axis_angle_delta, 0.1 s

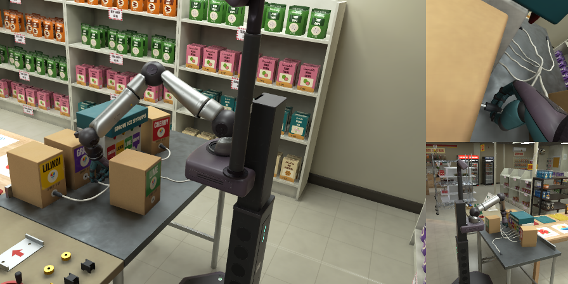R 540 209 43, 22 23 -95, -20 -94 -28, 11, tips 14 34 124, 23 60 125, 7 61 124, -10 43 56, -22 41 51. Base. Camera -471 1263 885, 38 -83 -41, -89 -45 9

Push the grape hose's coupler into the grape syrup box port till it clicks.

position: 0.7 0.1 0.3; rotation: 0.02 0.99 -0.16 6.1; gripper: 0.0; thumb: 0.5 1.5 -0.4; index: -0.1 -0.7 -0.2; middle: -0.1 -0.7 -0.2; ring: 0.0 -0.1 0.0; little: 0.1 0.0 0.1
